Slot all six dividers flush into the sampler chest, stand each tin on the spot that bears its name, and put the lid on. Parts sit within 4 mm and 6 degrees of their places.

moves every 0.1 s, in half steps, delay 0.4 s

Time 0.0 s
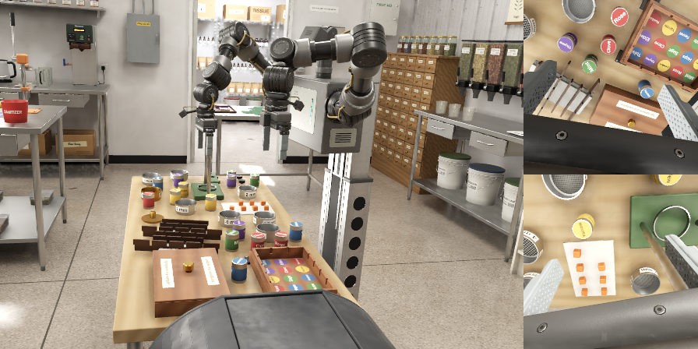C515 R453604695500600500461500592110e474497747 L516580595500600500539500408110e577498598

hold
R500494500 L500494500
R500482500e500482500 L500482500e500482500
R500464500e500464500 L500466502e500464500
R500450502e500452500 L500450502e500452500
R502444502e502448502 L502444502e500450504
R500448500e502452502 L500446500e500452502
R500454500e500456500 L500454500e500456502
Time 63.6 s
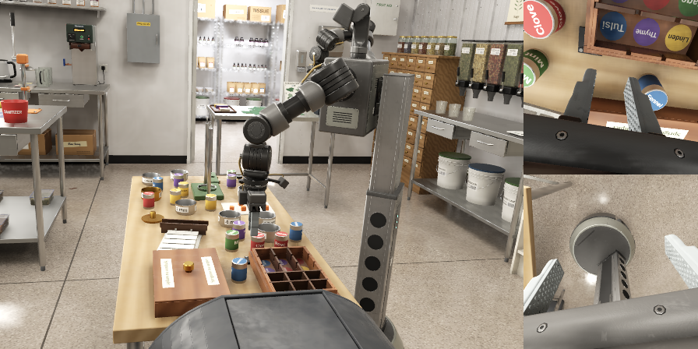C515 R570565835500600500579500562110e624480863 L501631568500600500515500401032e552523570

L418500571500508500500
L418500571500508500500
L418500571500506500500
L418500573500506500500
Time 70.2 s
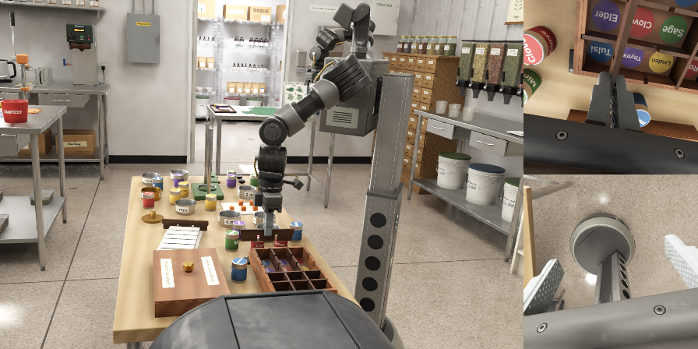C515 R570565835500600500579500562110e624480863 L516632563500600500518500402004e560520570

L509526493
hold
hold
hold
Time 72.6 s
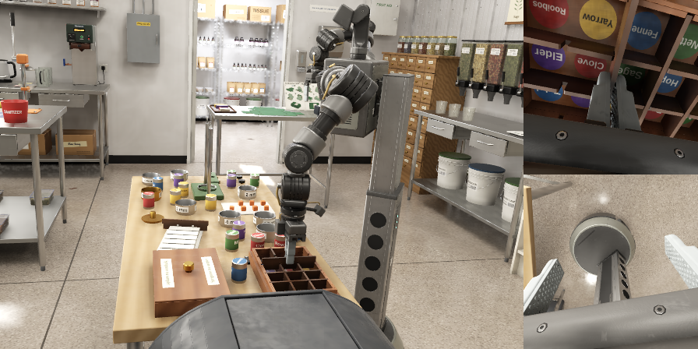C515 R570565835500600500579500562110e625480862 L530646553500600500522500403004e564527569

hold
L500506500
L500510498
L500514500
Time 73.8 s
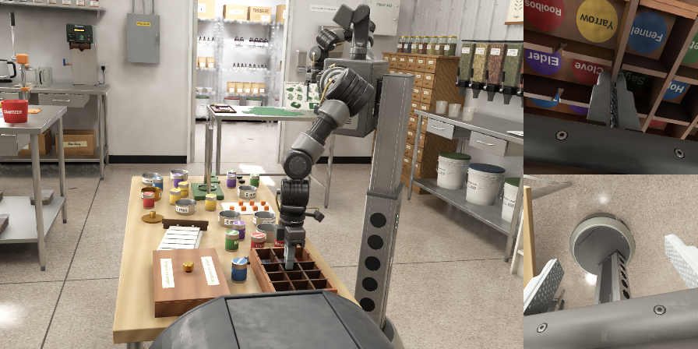C515 R570565835500600500579500562110e624480862 L530651553500600500522500403004e562529569

hold
hold
hold
L500500500500500500516
hold
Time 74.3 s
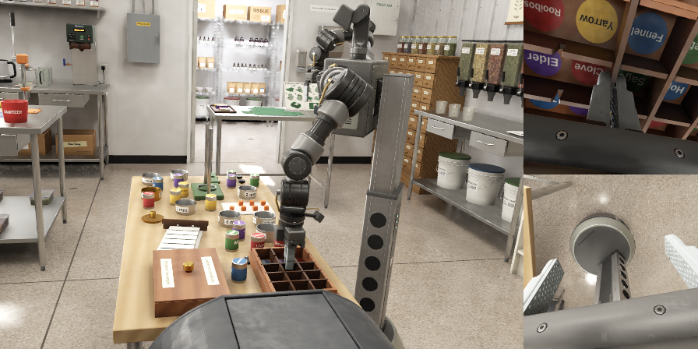C515 R570565835500600500579500562110e624480862 L530651553500600500522500403004e562530569

hold
hold
hold
L500486500
L500466500500500500512
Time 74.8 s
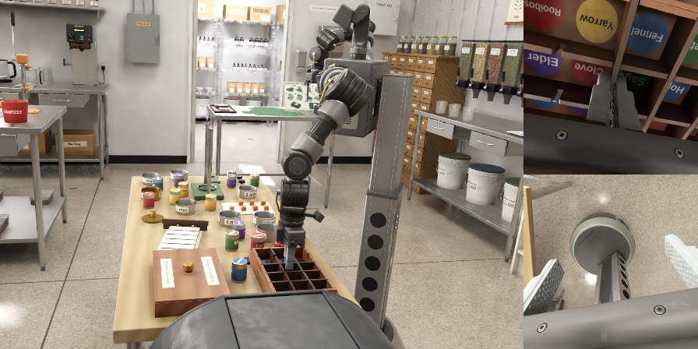C515 R570565835500600500579500562110e624480862 L530651553500600500522500403011e562530569

L495440507
L482420518
L462422535
L438442554500502500500
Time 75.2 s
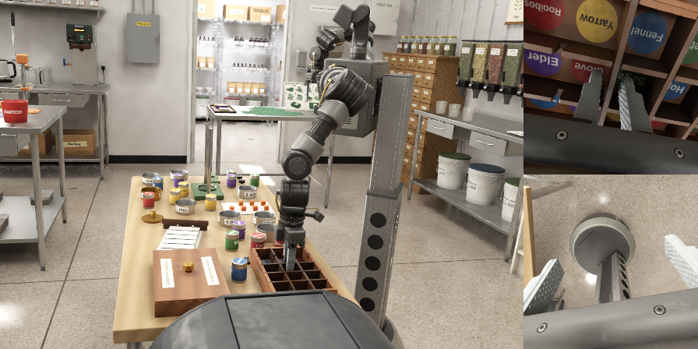C515 R570565835500600500579500562110e624480862 L529650553500600500522500403020e562529569

L420466568500506500500
L410486574500506500500
L412496573500506500500e434522502
L412500573500508500500e428530505
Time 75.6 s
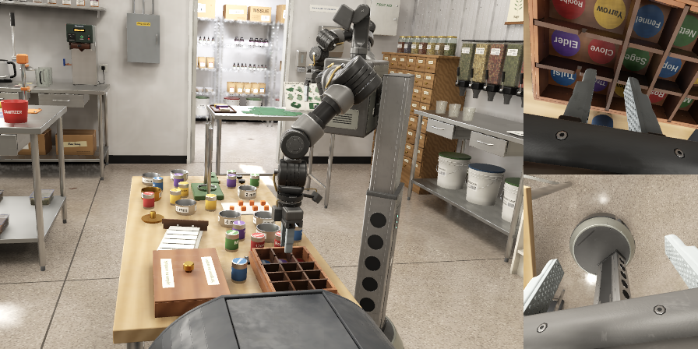C515 R570565835500600500579500562110e624480862 L526636557500600500522500403032e566520570

L414500573500508500500e426532507
L415500575500508500500e423534512
L413500575500508500500
L413502575500508500500
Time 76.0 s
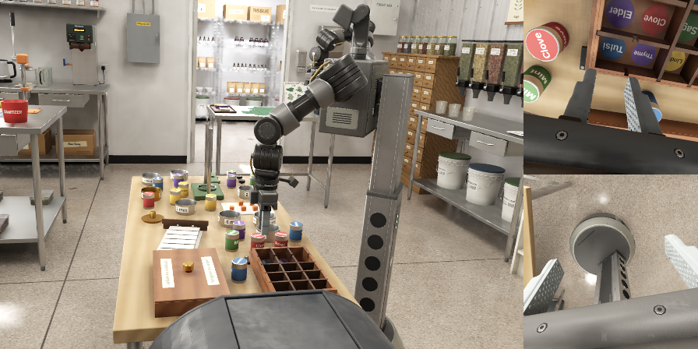C515 R570565835500600500579500562110e624480862 L509631571500600500518500402032e556521570

L413500575500508500500
L412500573500508500500
L414500573500508500500
L414500573500508500500
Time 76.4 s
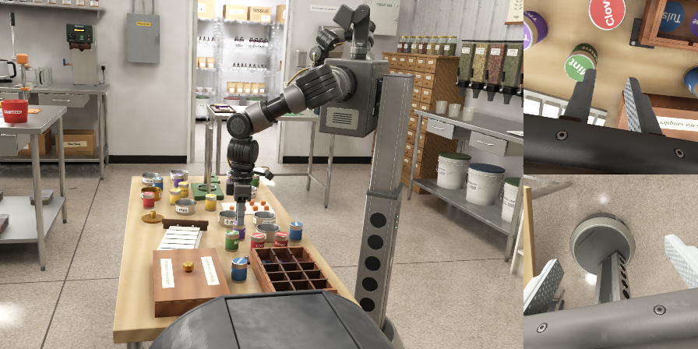C515 R570565835500600500579500562110e625480862 L491631587500600500513500401032e540528572

L413502575500508500500
L413504575500506500500
L418518571500504500500e415522565
L426532566500504500500e422522568
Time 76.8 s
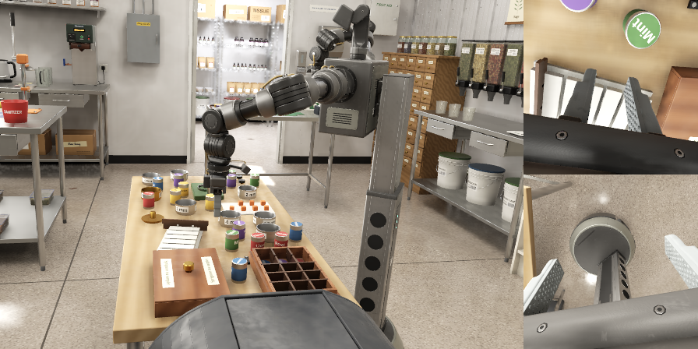C515 R570565835500600500579500562110e625480862 L473631602500600500507500400032e522535579

L444542549
L469548528
L487538510
hold
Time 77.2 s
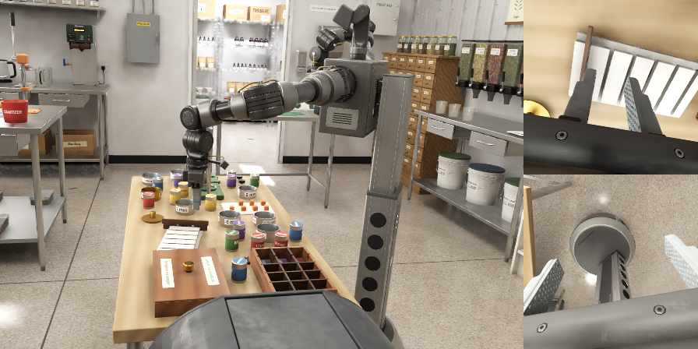C515 R570565835500600500579500562110e625480862 L455633617501600500503500400032e504541591

hold
hold
hold
L500500500
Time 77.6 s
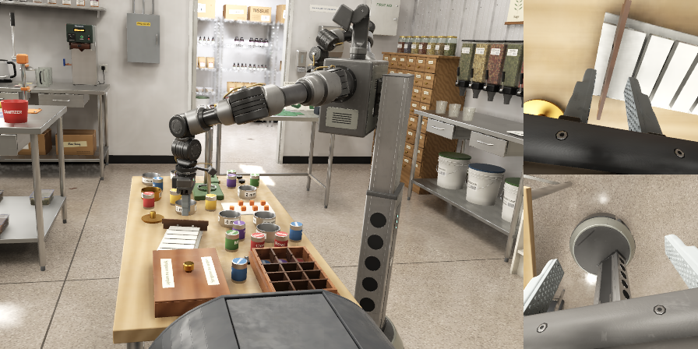C515 R570565836500600500579500562110e625480862 L447642625501600500501500400032e495546600

L500504498
L500508498
L500510500
L498510500
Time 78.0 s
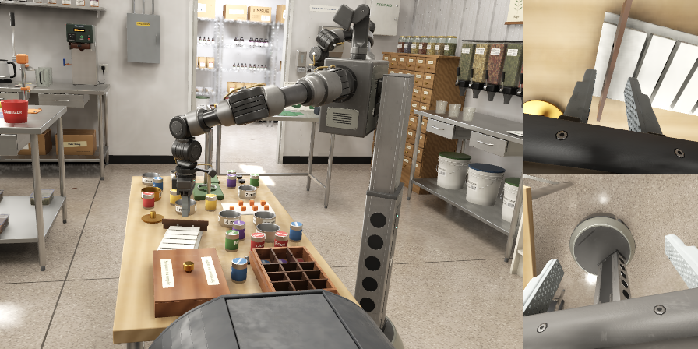C515 R570565835500600500579500562110e624480862 L447642625500600500501500400032e496546600

L498510500
L500510502
L500510502
L500512500
